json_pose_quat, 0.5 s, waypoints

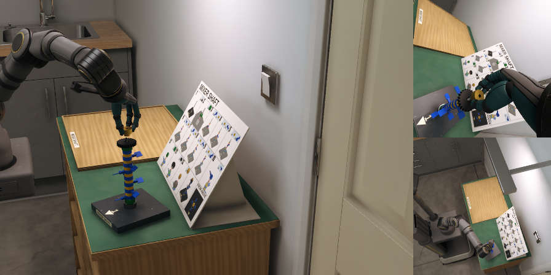R 413 -303 246, 1 -1 -100, 77 64 0, 19, tips 13 21 105, 20 52 105, 5 53 105. Base. Camera 176 -1611 760, 30 87 -38, 95 -32 0
{"arm": {"position": [0.413, -0.303, 0.246], "rotation": [0.009, 0.426, 0.905, -0.003], "gripper": 0.019, "thumb": [0.013, 0.021, 0.105], "index": [0.020, 0.052, 0.105], "middle": [0.005, 0.053, 0.105]}, "base": [0.000, 0.000, 0.000]}

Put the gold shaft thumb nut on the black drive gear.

{"arm": {"position": [0.411, -0.301, 0.235], "rotation": [0.008, 0.425, 0.905, -0.003], "gripper": 0.004, "thumb": [0.014, 0.028, 0.104], "index": [0.020, 0.050, 0.104], "middle": [0.005, 0.050, 0.104]}}
